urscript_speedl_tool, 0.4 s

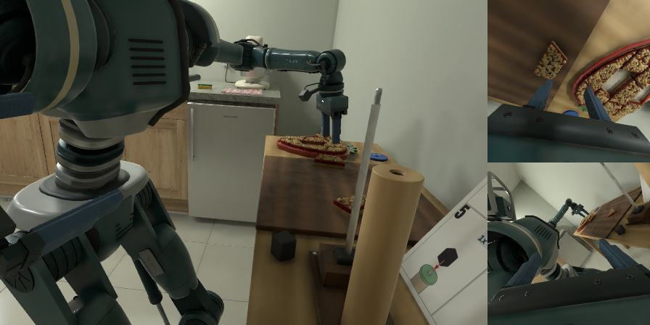R -153 93 257, 43 0 90, 72 60 -34, 110. L 267 227 889, 15 99 4, -14 -2 99, 61. Base. Camera 314, 2 34 94, 100 -5 0

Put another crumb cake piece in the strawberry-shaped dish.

speedl(in_tool([0.000, 0.000, 0.000, 0.00, 0.00, 0.00]), a=5) # right
rq_move(0) # right
speedl(in_tool([0.023, -0.076, 0.006, 0.08, 0.25, 0.63]), a=5) # left
rq_move(114) # left
set_base([0.000, 0.000, 0.000])
